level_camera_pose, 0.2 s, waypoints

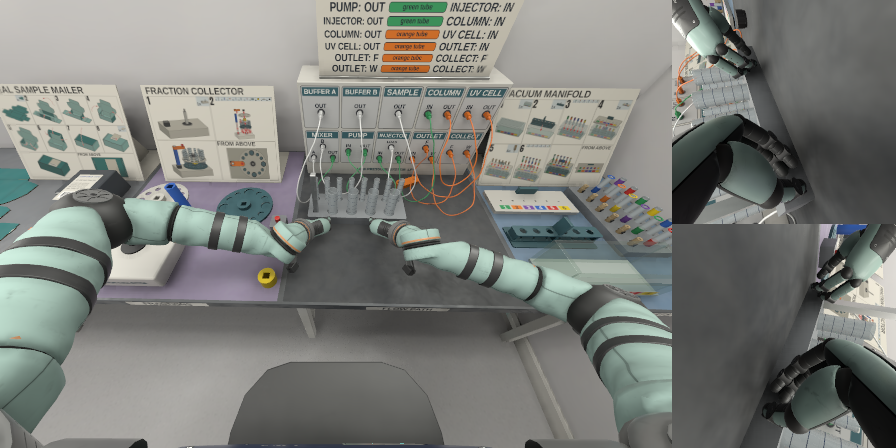R 138 520 408, 30 67 69, -92 0 40, 10, tips 12 27 104, 18 52 105, 4 49 104. L -61 521 412, -26 67 69, -94 0 -35, 12, tips 12 -27 105, 18 -51 105, 3 -52 105. Base. Head 0 46. Camera 1392, 0 78 62, 100 0 0
R534630352530567569408500540010t500500500i500500500m500500500 L485630353474567569406500465012t500500500i500500500m500500500 B500500500 E500500

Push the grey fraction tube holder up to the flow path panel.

R533630357530567569408500540017t500499500m500513504 L483630357474567569406500465014t500501500m500497501
